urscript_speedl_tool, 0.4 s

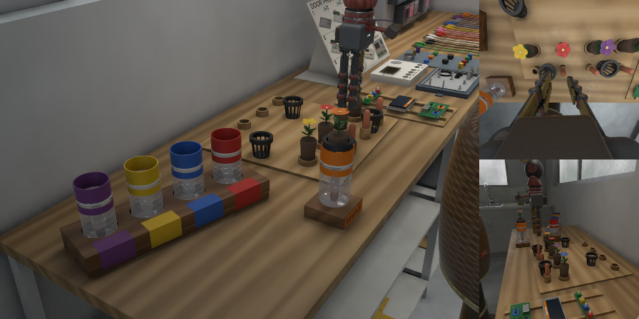R 252 453 1153, -1 100 -1, 54 1 84, 36. Base. Camera 614, -1 47 88, 100 3 0

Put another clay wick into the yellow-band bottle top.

speedl(in_tool([-0.010, 0.023, 0.062, 0.00, -0.01, -0.01]), a=5)
rq_move(186)
set_base([0.000, 0.000, 0.000])
